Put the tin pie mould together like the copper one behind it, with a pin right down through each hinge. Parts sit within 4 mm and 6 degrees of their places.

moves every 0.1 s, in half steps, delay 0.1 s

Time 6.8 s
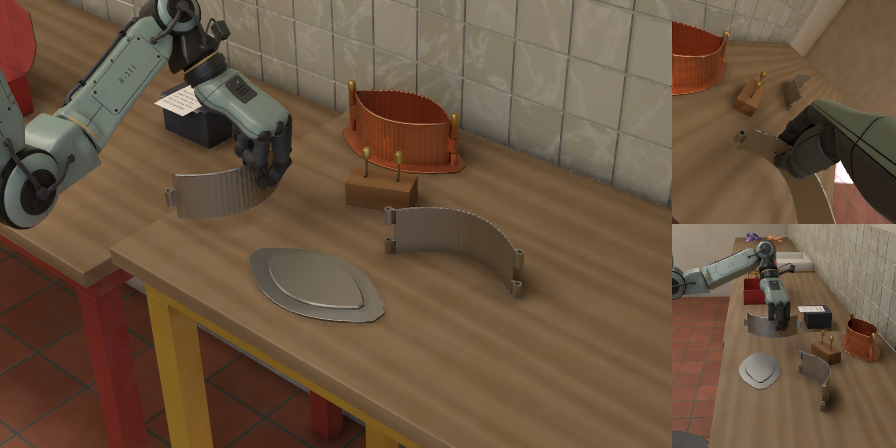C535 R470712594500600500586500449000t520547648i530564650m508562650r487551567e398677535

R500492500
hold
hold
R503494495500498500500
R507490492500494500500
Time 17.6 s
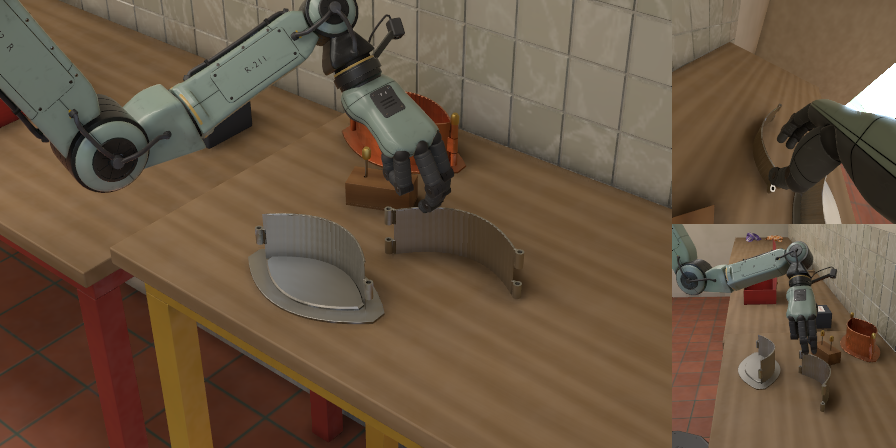C535 R525705568512599506552499414044t519525648i531588650m508588650r487548580e428667544

R514500503502536497500
R515500502501536498500
R515500502501536498500
R515500502501536498500
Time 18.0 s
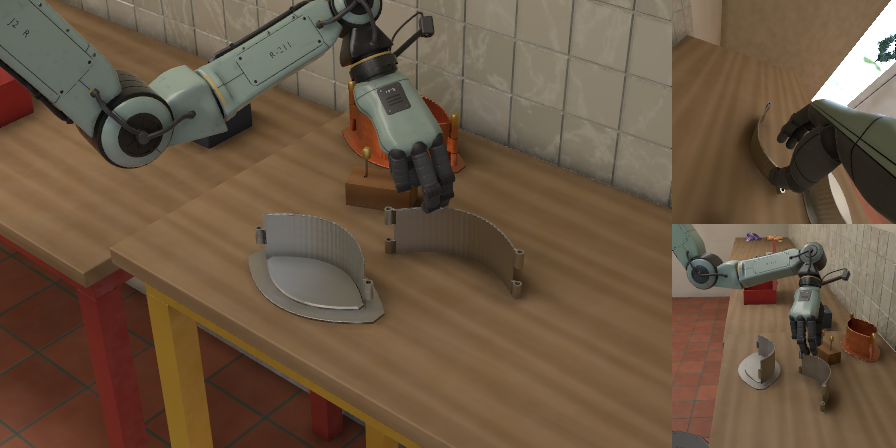C535 R528705568516599504529499404044t519525648i531588650m508588650r487548580e434663548

R515502502501536498500
R515500502501534498500
R512500502501532498500
R511498501499530497500
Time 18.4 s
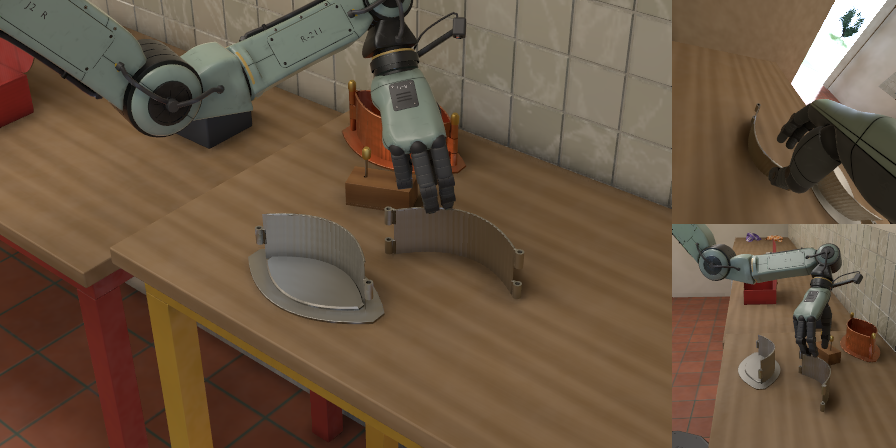C535 R532705569518598500499500400044t519525648i531588650m508588650r487548580e445653554

R511500501501524498500
R508500502501518498500
R504500500500512500500
R502498501500508500500
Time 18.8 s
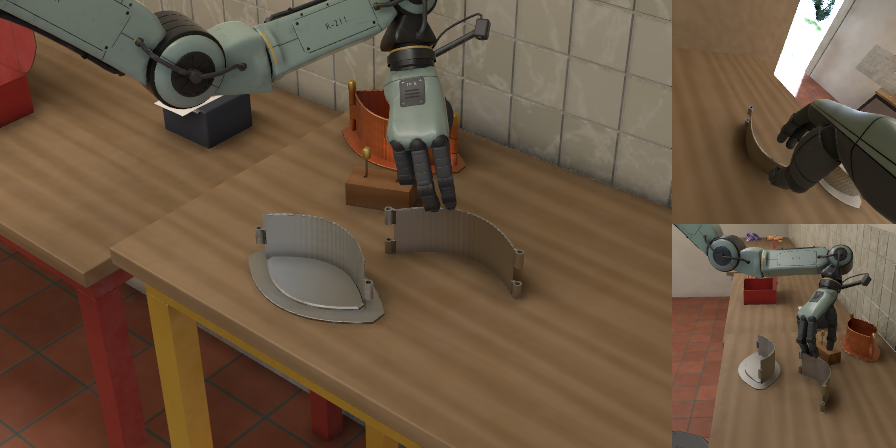C535 R534705569520598496482500402044t519525648i531588650m508588650r487548580e451647557

R502498501
hold
hold
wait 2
R500506500t500504500i500497500m500496500
